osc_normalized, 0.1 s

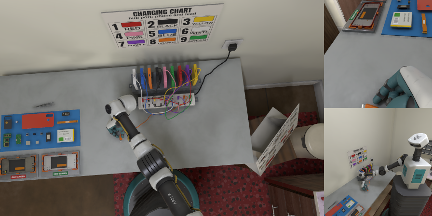R 496 -145 837, -61 21 -76, 60 75 -27, 4, tips 15 33 125, 16 60 126, 6 44 74, -10 40 66, -21 39 59. Base. Camera 295 -275 2091, 14 -10 -99, -64 -77 -1

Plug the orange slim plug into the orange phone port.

[0.002, -0.001, 0.001, -0.004, 0.004, 0.001, 1.00, 0.000, 0.006, 0.000, 0.006, -0.017, 0.003, 0.000, 0.000, 0.000, 0.000, 0.000, 0.000, 0.000, 0.000, 0.000, 0.000, 0.000, 0.000]
